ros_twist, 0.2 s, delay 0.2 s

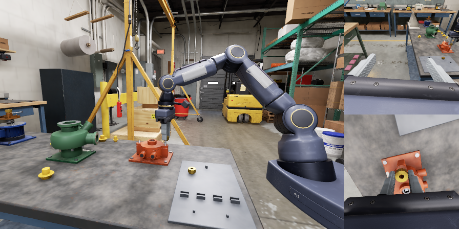R 504 -413 935, 0 0 -100, 59 80 0, 27. L 274 298 1201, 84 -48 -24, -51 -86 -7, 110. Base. Camera 682 234 1145, -30 -94 -17, -95 30 2

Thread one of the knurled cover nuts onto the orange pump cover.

right_twist: {linear: {x: 0.002, y: 0.000, z: -0.008}, angular: {x: 0.00, y: 0.00, z: 0.41}}
right_gripper: {position: 0.000}
left_twist: {linear: {x: 0.000, y: 0.000, z: 0.000}, angular: {x: 0.00, y: 0.00, z: 0.00}}
left_gripper: {position: 0.110}
cmd_vel: {linear: {x: 0.000, y: 0.000}, angular: {z: 0.00}}
